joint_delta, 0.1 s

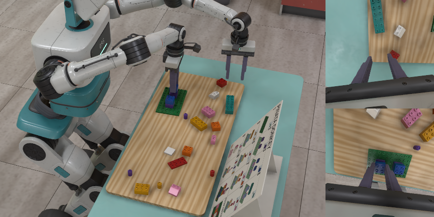R joints 114 -13 -113 77 -58 70 79, 395 122 66, -1 0 -100, 0 -100 0, 30. L joints 105 19 -121 46 -62 82 -64, 627 241 75, 0 0 -100, -99 -10 0, 49. Torso joints 196. Base. Camera 733 -1436 1348, -18 73 -66, 97 24 0

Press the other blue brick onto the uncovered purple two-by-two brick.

R499500499500499499500490 B500500500
